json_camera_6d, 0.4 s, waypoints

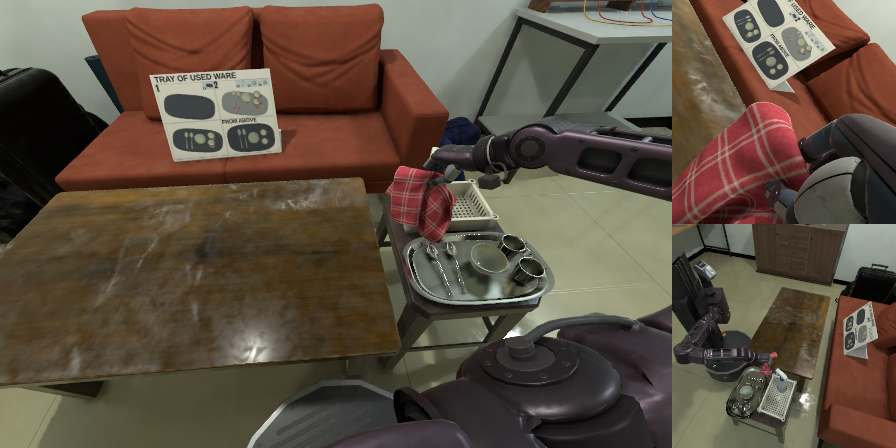R 209 -86 545, -12 53 84, -62 -70 36, 0, tips 19 45 99, 18 56 106, 3 42 103, -10 44 102, -24 46 92. Base. Head -24 49. Camera 572, 0 -66 -75
{"arm": {"position": [0.209, -0.086, 0.545], "rotation": [-0.778, 0.476, -0.410, -0.617, -0.700, 0.359], "gripper": 0.000, "thumb": [0.019, 0.045, 0.099], "index": [0.018, 0.056, 0.106], "middle": [0.003, 0.042, 0.103], "ring": [-0.010, 0.044, 0.102], "little": [-0.024, 0.046, 0.092]}, "base": [0.000, 0.000, 0.000], "head": [-0.420, 0.851]}

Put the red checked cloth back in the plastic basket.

{"arm": {"position": [0.297, -0.125, 0.574], "rotation": [-0.898, 0.335, -0.286, -0.433, -0.787, 0.438], "gripper": 0.000, "thumb": [0.017, 0.061, 0.089], "index": [0.017, 0.035, 0.098], "middle": [0.003, 0.037, 0.100], "ring": [-0.010, 0.045, 0.102], "little": [-0.024, 0.046, 0.092]}, "base": [0.000, 0.000, 0.000], "head": [-0.420, 0.851]}
